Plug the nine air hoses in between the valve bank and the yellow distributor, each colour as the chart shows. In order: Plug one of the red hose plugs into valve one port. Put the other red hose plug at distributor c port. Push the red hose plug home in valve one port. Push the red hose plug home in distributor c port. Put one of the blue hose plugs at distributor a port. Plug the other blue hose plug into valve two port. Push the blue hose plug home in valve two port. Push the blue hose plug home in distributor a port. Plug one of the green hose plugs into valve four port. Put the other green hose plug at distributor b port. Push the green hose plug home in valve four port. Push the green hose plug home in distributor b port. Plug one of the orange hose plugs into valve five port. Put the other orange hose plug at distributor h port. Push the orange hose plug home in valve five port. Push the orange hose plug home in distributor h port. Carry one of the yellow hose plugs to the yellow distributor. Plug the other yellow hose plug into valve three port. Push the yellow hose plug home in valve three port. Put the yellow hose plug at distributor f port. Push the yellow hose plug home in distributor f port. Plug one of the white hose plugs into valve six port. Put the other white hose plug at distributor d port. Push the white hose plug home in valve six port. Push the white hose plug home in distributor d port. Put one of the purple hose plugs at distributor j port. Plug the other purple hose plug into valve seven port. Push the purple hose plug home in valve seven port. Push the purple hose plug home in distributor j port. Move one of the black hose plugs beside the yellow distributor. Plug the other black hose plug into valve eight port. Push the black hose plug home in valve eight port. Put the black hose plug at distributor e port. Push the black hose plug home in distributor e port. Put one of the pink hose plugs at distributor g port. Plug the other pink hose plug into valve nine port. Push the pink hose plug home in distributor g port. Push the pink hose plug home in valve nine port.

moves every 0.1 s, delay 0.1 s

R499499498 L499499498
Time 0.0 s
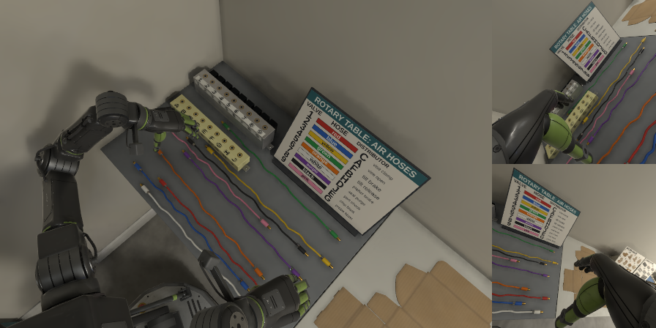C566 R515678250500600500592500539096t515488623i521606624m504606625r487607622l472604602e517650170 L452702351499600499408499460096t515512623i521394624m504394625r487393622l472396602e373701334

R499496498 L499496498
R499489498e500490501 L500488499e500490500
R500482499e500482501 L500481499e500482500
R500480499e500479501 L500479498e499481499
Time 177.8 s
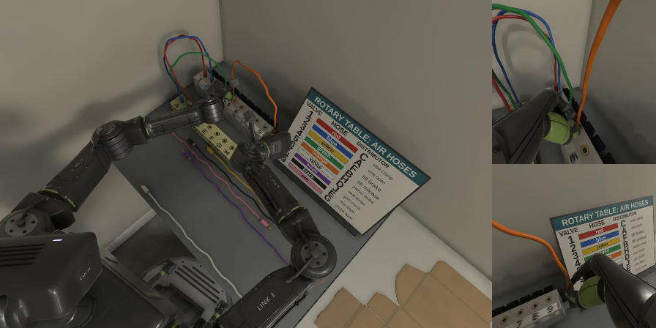C566 R525720368495575566600500508002t515535624i516558625m507546562r489543555l478542550e536675266 L490734417553576538558501418000t516464624i517446626m506457572r490460564l479461558e408702350

L498513499m500500497r500500497
L498516499m500500497r500500497l500500498
L498519500m500500497r500500497l500500498
L498521500
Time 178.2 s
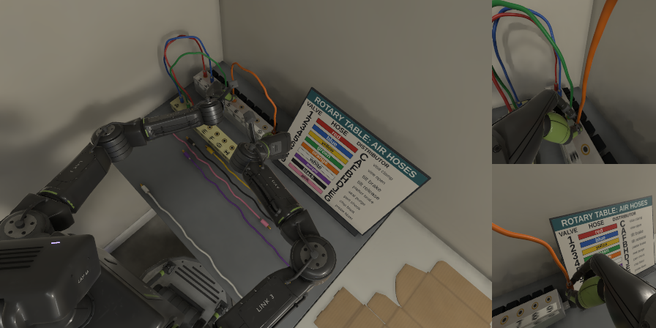C566 R525719368495574567600500508002t515535624i516558625m507546562r489543555l478542550e536675266 L490735417553575538557501418000t516464624i517446626m506457569r491460560l479461555e407703350

L497519499t503470486m500500497r500499497l500499498
L497519498
Lm500500497l500499498
Lr499499499
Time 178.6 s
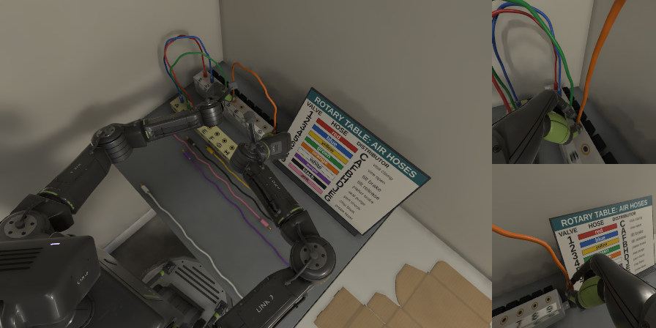C566 R525720367495574567600500508002t515535624i516558625m507546562r489543555l478542550e536675266 L490736417554575539557501418000t516464624i517446626m506457565r491459557l479460552e407703350

hold
L498514499t502474489i505526487m500499500
L499506499t501487495i502511494m500499503r500500502l500500502
L500501499t499503499i499494499m500500505r500500505l500501505
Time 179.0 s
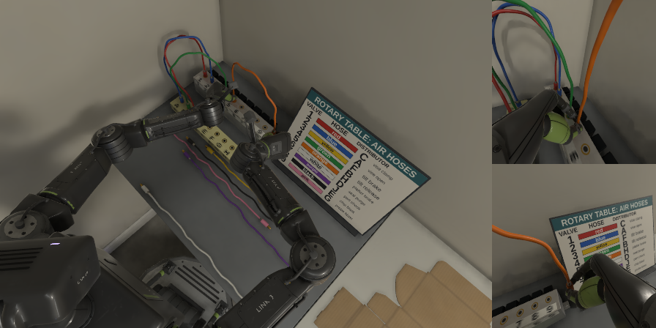C566 R525720368494575566600500508002t515535624i516558625m507546562r489543555l478542550e536675266 L490735417554575539557501418000t516464624i517446626m506456564r490459557l478460552e408703350

L500497499t499509500i498488500m500501509r500501505
L494492494t499510501i498487500
L486485485t499509501r500502503l500500502e481497506
R495499496 L477481476501500499500t500503500i500497500r500501503e472498508
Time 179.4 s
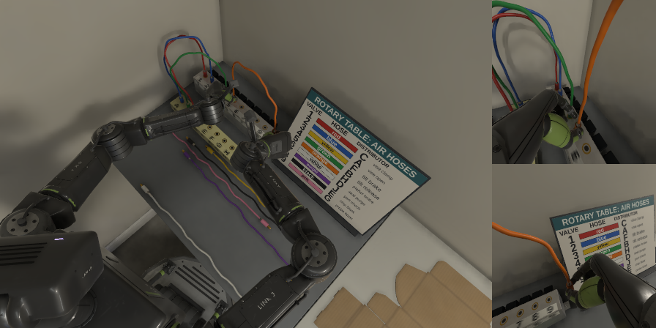C566 R525720368494575566600500508002t515535624i516558625m507546562r489543555l478542550e536675266 L488733414552576538558501418013t515473624i515433625m506457574r490460562l478461557e404702351

R488502493 L471477470r500500502l501500502e467498508
R481505491e496501504 L468475467t500499500r500500502e482499505
R475508489e495502506 L467474466499502500500r500499501e467497505
R472509488e494504507 L471476470499505503500r500499501l500500501e470490506
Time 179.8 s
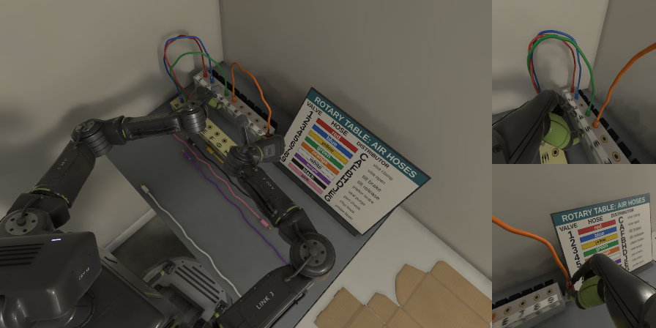C566 R517722365495574567600500508002t515535624i516558625m507546562r489543555l478542550e535675267 L475722401554575538557501418013t515473624i515433625m506457574r490461565l479461559e389701354

R471510487e494507508 L477481476498508509500
R472508488e493505509 L485482483498511513500
R473509488e493509508 L491487487498512514500
R473510487e493518507 L493489490498512514500
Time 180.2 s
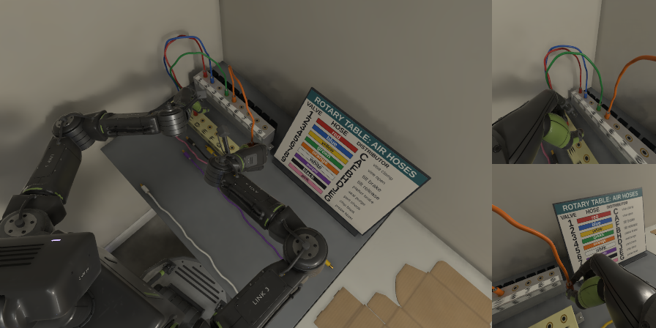C566 R505727360495575566600500508002t515535624i516558625m507546562r489543555l478542550e532678270 L467716392545585528543507410013t515473624i515433625m506457574r490460566l478461559e382696356

R472510488501499500500e491521508 L493490490498512514500
R474512494e489520509 L494490490498512514500
R478516501e486529509 L494491490498512514500
R486519510t500519494e484533508 L494490491498511514500
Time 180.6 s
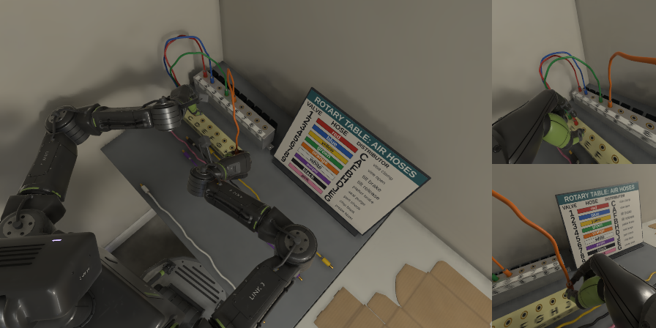C566 R493733357494574567600500509002t515535624i516558625m507546562r489543555l478542550e527689274 L463712388530594518524511404013t515473624i515433625m506457574r490460566l478461559e380690357

R494521517e484529507 L494491490498511514500
R498518518e485525505 L495491491498510512500
R500513514t502523491i504478491e488520503 L496493493498508509500
R500508508t503527488i505474488 L497495495499505506500
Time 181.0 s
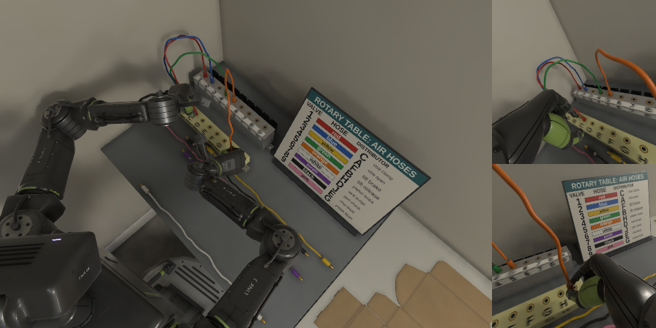C566 R491741365494574567600500509002t513535625i516558625m507546562r489543555l478542550e521700276 L460709385515598512507511401013t515473624i515433625m506457574r490460566l478461559e381685357

Rt503525489i504476489
Rt503518493i503481492
hold
Rt504518494
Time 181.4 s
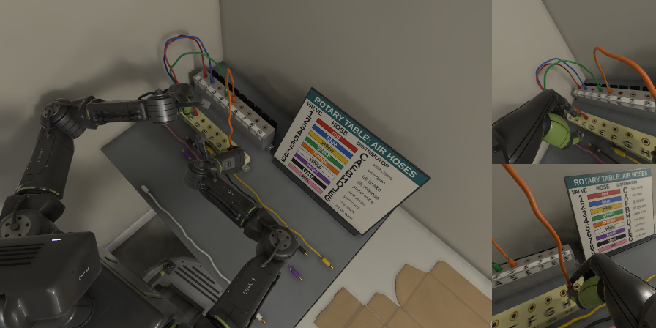C566 R491742366494574567600500509001t513535624i517558626m507546562r489543555l478542550e520701276 L460709384513599511505510401013t515473624i515433625m506457574r490460566l478461559e381685357

R501499499
L501499498
hold
L501499498
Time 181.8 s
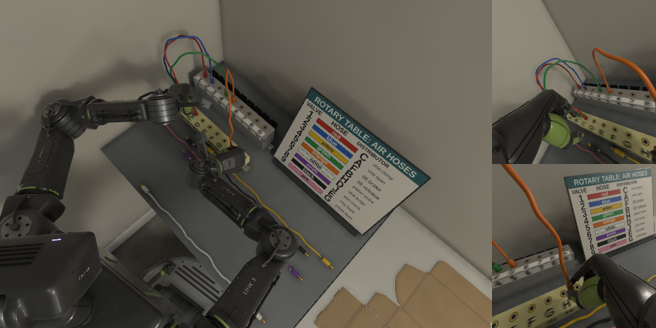C566 R491742366494574567600500509002t513535624i516558625m507546562r489543555l478542550e520701276 L460709384513599511505510401013t515473624i515433625m506457574r490460566l478461559e381685357

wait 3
Rt505519493i503482493
hold
R500500502500500501500
R500504507500500503500
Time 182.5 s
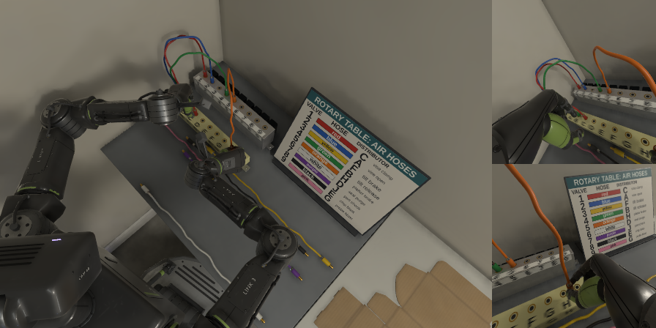C566 R491742366494574567600500509002t515535624i517558626m507546562r489543555l478542550e520701276 L460709384513599511505510401013t515473624i515433625m506457574r490460566l478461559e381685357

R500506511499500505500
R500507512499500505500
R499505509500500504500
R500502505500500503500
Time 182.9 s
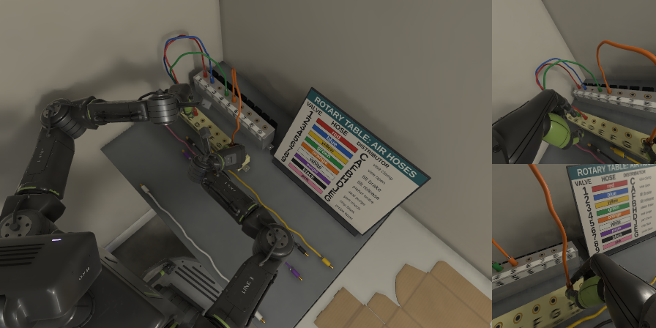C566 R491745371489574566599507509002t515535624i517558626m507546562r489543555l478542550e517702278 L460709384513599511505510401013t515473624i515433625m506457574r490460566l478461559e381685357

R500500502
hold
hold
hold
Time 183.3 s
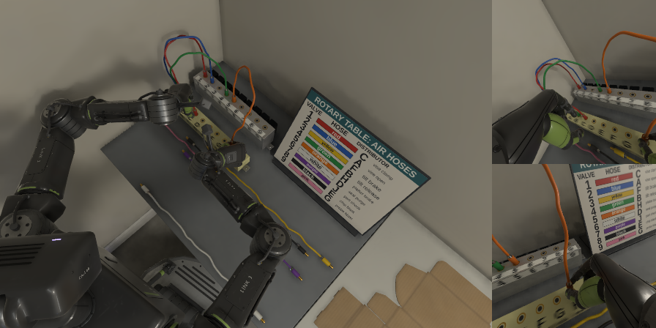C566 R491746373488574566599509509002t516535624i517558626m507546562r489543555l478542550e517703278 L460709384513599511505510401013t515473624i515433625m506457574r490460566l478461559e381685357

hold
hold
hold
hold
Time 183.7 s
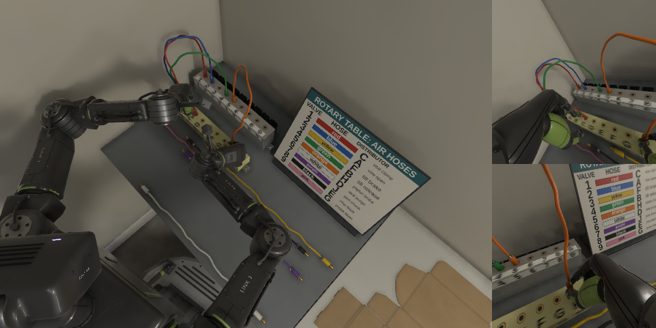C566 R491746373488574566599509509002t516535624i517558626m507546562r489543555l478542550e517703278 L460709384513599511505510401013t515473624i515433625m506457574r490460566l478461559e381685357

hold
hold
hold
hold
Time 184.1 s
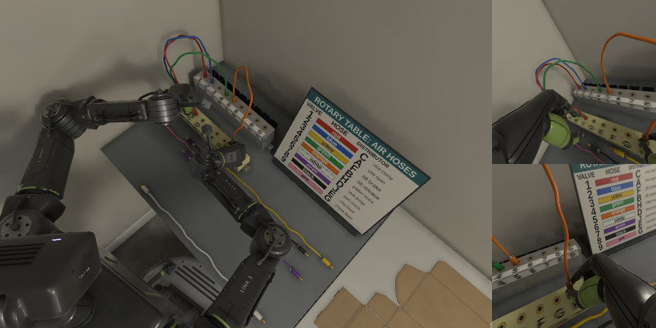C566 R491746373488574566599509509002t516535624i517558626m507546562r489543555l478542550e517703278 L460709384513599511505510401013t515473624i515433625m506457574r490460566l478461559e381685357

R501501498501500498500
R501502498500500496500
R501503499
R501502499
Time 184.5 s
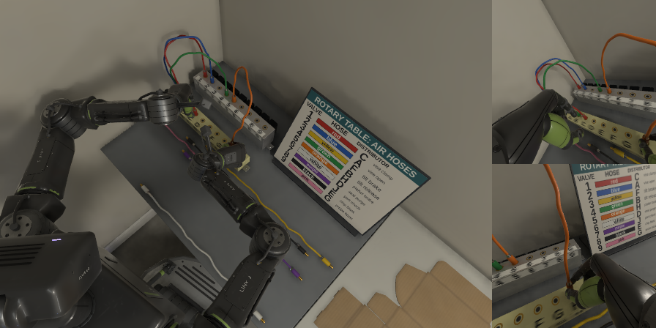C566 R491747373490575566599505509002t516535624i517558626m507546562r489543555l478542550e516703278 L460709384513599511505510401013t515473624i515433625m506457574r490460566l478461559e381685357

R500503498
R500503499
hold
hold
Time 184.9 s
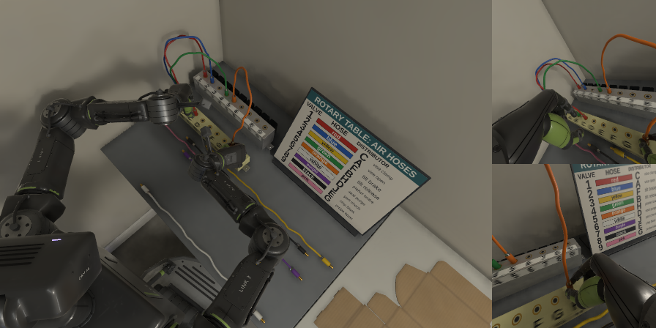C566 R491748373490575566600505508001t516535624i517558626m507546562r489543555l478542550e516704278 L460709384513599511505510401013t515473624i515433625m506457574r490460566l478461559e381685357

Rt502522491i503478490
Rt502526489i504474488
Rt503529487i504470485
Rt502525490i501474488
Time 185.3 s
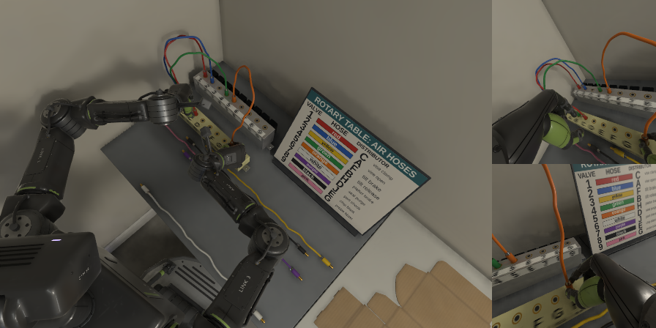C566 R491749373490575566599505509001t515536624i517558626m507546562r489543555l478542550e516704278 L460709384513599511505510401013t515473624i515433625m506457574r490460566l478461559e381685357

Rt504527488i504472486
R500500498t505531486i506469484
Rt505534484i507467482
Rt505536482i507465480
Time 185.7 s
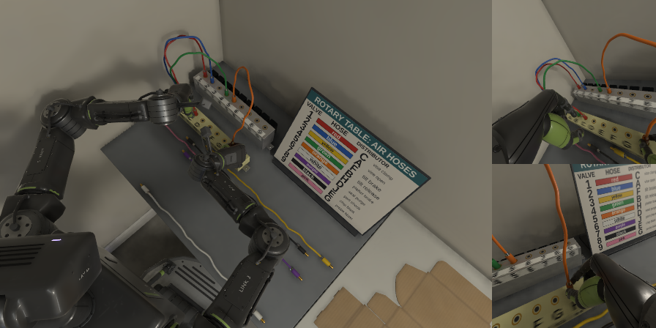C566 R491749373491575566600505508001t516536624i516558625m507546562r489543555l478542550e516704278 L460709384513599511505510401013t515473624i515433625m506457574r490460566l478461559e381685357

Rt505537480i508463478
hold
hold
R499500499
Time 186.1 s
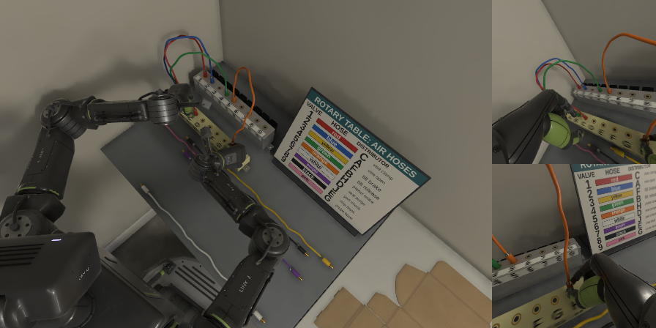C566 R491749373491575566600505508000t516537624i516558625m507546562r489543555l478542550e516704278 L460709384513599511505510401013t515473624i515433625m506457574r490460566l478461559e381685357

R498501499
R497502498
R497504498
R498504499
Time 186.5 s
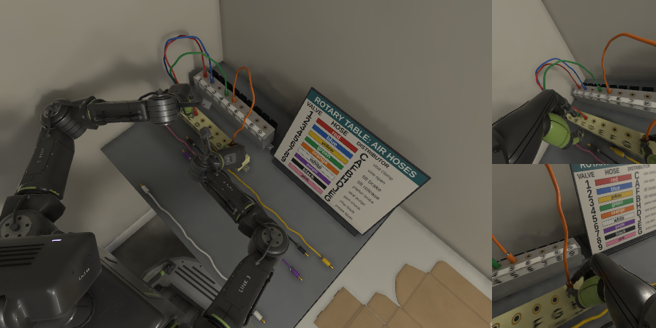C566 R491749373491574566600505508000t516537624i516559626m507546562r489543555l478542550e515704278 L460709384513599511505510401013t515473624i515433625m506457574r490460566l478461559e381685357

Rt504535481e498499502
R498503499
hold
hold
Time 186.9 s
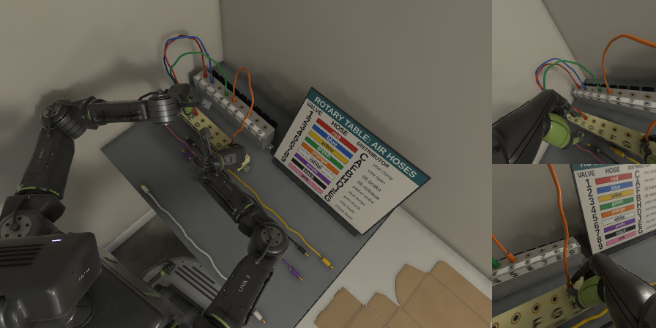C566 R491750373491575566600505508000t516537624i516559626m507546562r489543555l478542550e515704279 L460709384513599511505510401013t515473624i515433625m506457574r490460566l478461559e381685357

hold
R499501498t503529487i506469484
R500501499t501512496i502487495
R501499499t500499500i500501500
R500496498t500497500i500503500
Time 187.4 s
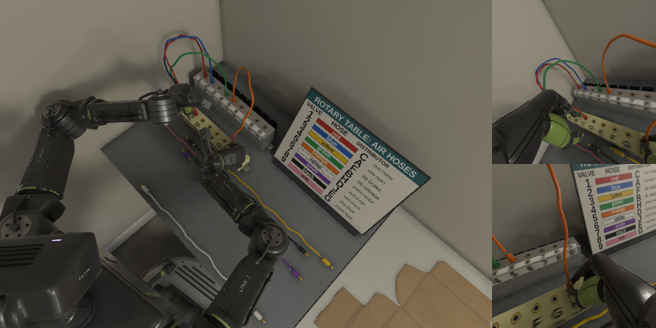C566 R491749373491575566600505509001t515536624i516559626m507546562r489543555l478542550e516704278 L460709384513599511505510401013t515473624i515433625m506457574r490460566l478461559e381685357

R501491497t500496500i499504500
R501486496t500494500i499505500m500500502r500499502l500500503
R501489496m500497505r500498506l500499503
Rt500497500i500501500m499498508r500499504l501498506
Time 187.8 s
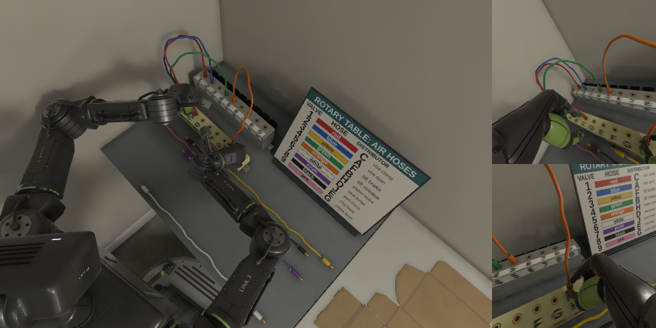C566 R491747372490575566599505509008t515532624i515563626m507546563r489543556l478541551e517703278 L460709384513599511505510401013t515473624i515433625m506457574r490460566l478461559e381685357

Rm500497506r500499506l500499503
Rm500500506r500499505l501498503
Rt500505500i501493500m500501505r500499505l501499504
R501498501
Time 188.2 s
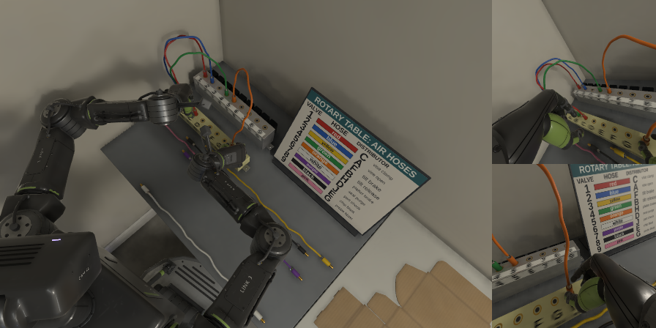C566 R491746372490575566599505509010t515529624i515565626m507542572r490540564l478539557e517702278 L460709384513599511505510401013t515473624i515433625m506457574r490460566l478461559e381685357

R502497502501500499500i501493499
R502497501t500504500i500493499
R501497499t500504500i500494500
Rt500504500
